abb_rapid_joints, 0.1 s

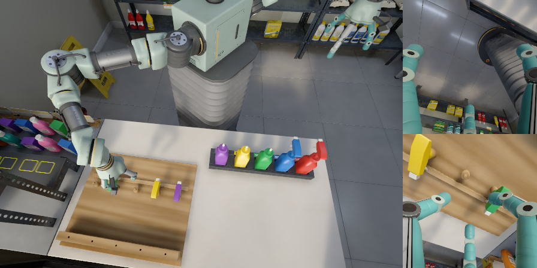R joints 76 120 -92 106 -112 88 -76, 145 -645 136, 1 1 -100, -81 -58 -1, 65, tips 0 -41 147, 35 20 147, -35 20 146. L joints 127 38 -99 97 -104 125 -75, 451 199 416, 0 0 -100, 0 -100 0, 142, tips 0 82 147, 71 -41 147, -71 -41 147. Torso joints 454. Base. Camera 526 -591 879, -34 34 -88, 72 69 -1
T_ROB_R: MoveAbsJ [75.8,120.0,-91.9,105.8,-112.1,87.8,-76.1], vmax, fine, tool0;
T_ROB_R: g_MoveTo 65.4;
T_ROB_R: Set_thumb [0.0,-41.2,146.9];
T_ROB_R: Set_index [34.9,20.1,146.7];
T_ROB_R: Set_middle [-35.4,20.1,146.4];
T_ROB_L: MoveAbsJ [126.9,38.3,-99.2,97.0,-103.6,125.0,-74.7], vmax, fine, tool0;
T_ROB_L: g_MoveTo 142.1;
T_ROB_L: Set_thumb [0.0,82.0,146.6];
T_ROB_L: Set_index [71.1,-41.0,146.5];
T_ROB_L: Set_middle [-71.1,-41.0,146.5];
Set_torso [453.8];
Set_base [0.0,0.0,0.0];

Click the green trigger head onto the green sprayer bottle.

T_ROB_R: MoveAbsJ [77.0,121.1,-97.2,95.4,-108.8,84.0,-86.7], vmax, fine, tool0;
T_ROB_R: g_MoveTo 65.7;
T_ROB_R: Set_thumb [0.0,-41.9,146.8];
T_ROB_R: Set_index [34.3,20.4,147.0];
T_ROB_R: Set_middle [-35.5,20.1,146.3];
Set_base [0.1,0.0,0.0];
